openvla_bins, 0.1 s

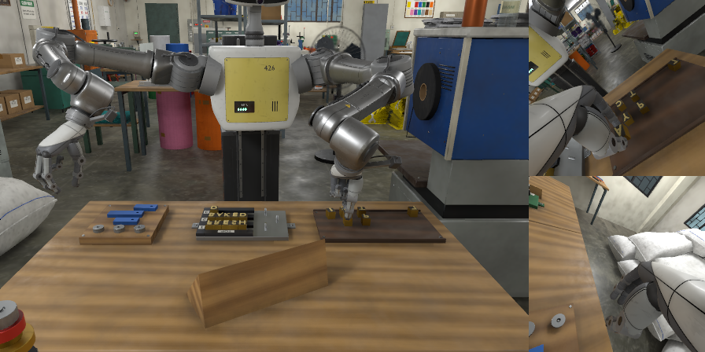R -477 20 955, 0 94 34, -69 25 -68, 29, tips 15 28 134, 25 73 135, 7 73 135, -11 44 72. L 202 84 973, 0 93 36, -2 36 -93, 8, tips 16 -33 134, 16 -68 135, 7 -47 73, -11 -43 65. Base. Camera 478, 0 -94 -34

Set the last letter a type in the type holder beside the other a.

128 128 128 128 128 128 71 128 128 128 128 128 128 128 128 128 128 128 128 107 124 133 130 126 127 0 128 128 128 128 128 128 128 128 127 128 128 127 128 128 128
